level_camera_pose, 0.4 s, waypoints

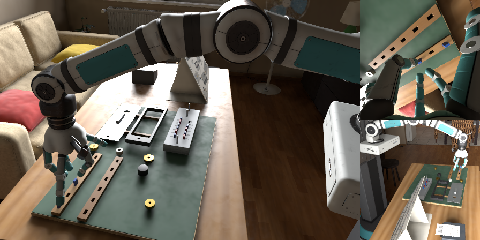R -257 520 556, 2 100 0, -98 1 21, 27, tips 0 -21 146, 112 -37 129, 12 17 146, -13 18 147, -113 -36 129. Base. Camera 591, 3 53 85, 100 -5 0
R436630389502600500402501521027t500500500i500500500m500500500r500500500l500500500 B500500500

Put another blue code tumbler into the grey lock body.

R436635389501600500402501521027i500500501r500499500
